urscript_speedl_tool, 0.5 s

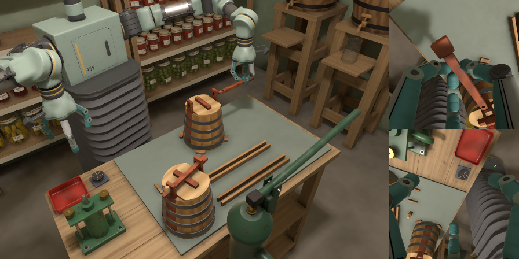R -396 568 656, 0 100 0, -46 0 89, 109, tips 0 -63 147, 54 31 147, -55 31 147. L 180 640 1069, 2 100 -7, 59 -7 -81, 12, tips 0 18 146, 10 -8 144, -9 -8 144. Base. Camera 856, -3 65 76, 100 4 0

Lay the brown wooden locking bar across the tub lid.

speedl(in_tool([0.000, 0.000, 0.000, 0.00, 0.00, 0.00]), a=5) # right
rq_move(58) # right
set_thumb([0.000, 0.000, 0.000]) # right
set_index([0.000, 0.000, 0.000]) # right
set_middle([0.000, 0.000, 0.000]) # right
speedl(in_tool([-0.047, 0.001, 0.001, -0.01, 0.00, 0.00]), a=5) # left
rq_move(255) # left
set_thumb([0.000, 0.000, 0.000]) # left
set_index([0.000, 0.000, 0.000]) # left
set_middle([0.000, 0.000, 0.000]) # left
set_base([0.000, 0.000, 0.000])
